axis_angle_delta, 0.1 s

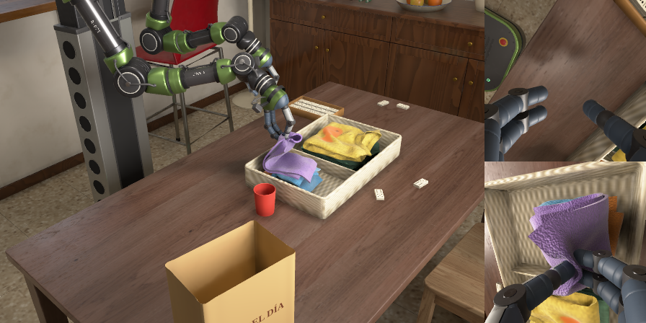R 647 14 154, 37 -4 -93, -93 7 -37, 0, tips 0 2 142, 12 16 145, -12 16 146. L 399 276 152, 14 -2 -99, 90 43 12, 36, tips 0 27 145, 12 -26 146, -12 -26 147. Base. Camera 1334 -1145 864, -51 69 -51, 82 57 -4

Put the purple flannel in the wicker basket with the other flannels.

right position: 1.6 -0.1 -1.1; rotation: -0.20 -0.96 0.19 5.4; thumb: 0.0 2.1 -1.6; index: 0.0 -1.8 -0.8; middle: 0.0 -2.3 -1.1
left position: 0.0 0.0 0.0; thumb: 0.0 0.0 0.0; index: 0.0 -0.1 0.0; middle: 0.0 0.0 0.0
base: 0.0 0.0 0.0
